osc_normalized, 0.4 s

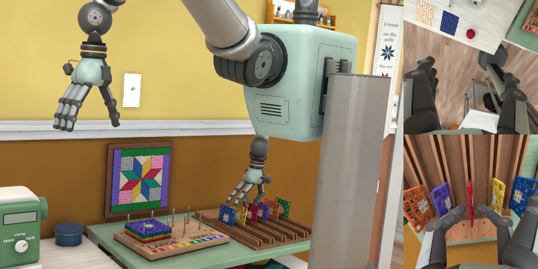R 455 -471 99, 1 7 -100, 28 96 7, 18, tips 0 -19 145, 23 102 129, 0 17 147, -23 103 129. L 341 444 484, 0 0 -100, 0 -100 0, 126, tips 0 76 145, 23 -74 147, 0 -74 147, -23 -74 147. Base. Camera -561 1167 635, 61 -78 -14, -78 -63 8

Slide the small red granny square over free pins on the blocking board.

[0.000, 0.001, -0.116, 0.000, 0.000, 0.000, 0.89, 0.000, 0.043, 0.001, 0.000, 0.000, 0.000, 0.000, -0.029, 0.000, 0.000, 0.000, 0.000, 0.000, 0.000, 0.000, 0.000, 0.000, 0.000, -1.00, 0.000, 0.000, 0.000, 0.000, 0.000, 0.000, 0.000, 0.000, 0.000, 0.000, 0.000, 0.000, 0.000, 0.000, 0.000]
